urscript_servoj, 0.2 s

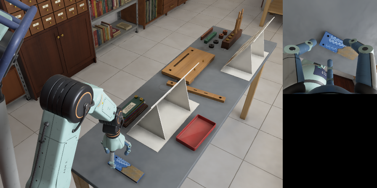R joints -32 12 126 -11 33 111, 298 196 55, 0 0 -100, 33 -95 0, 80, tips 0 -48 146, 41 24 147, -41 24 147. Torso joints 195. Base. Camera -1 -456 1004, 43 64 -64, 83 -56 -1
servoj([-0.5565, 0.2049, 2.2056, -0.1858, 0.5814, 1.9443])
rq_move(112)
set_thumb([0.000, -0.048, 0.146])
set_index([0.041, 0.024, 0.147])
set_middle([-0.041, 0.024, 0.147])
set_torso([0.195])
set_base([0.000, 0.000, 0.0000])

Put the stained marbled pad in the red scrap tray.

servoj([-0.5526, 0.2421, 2.2181, -0.1978, 0.5295, 1.9579])
set_thumb([0.000, -0.048, 0.147])
set_index([0.042, 0.024, 0.147])
set_middle([-0.042, 0.024, 0.147])
set_base([0.000, 0.000, 0.0001])
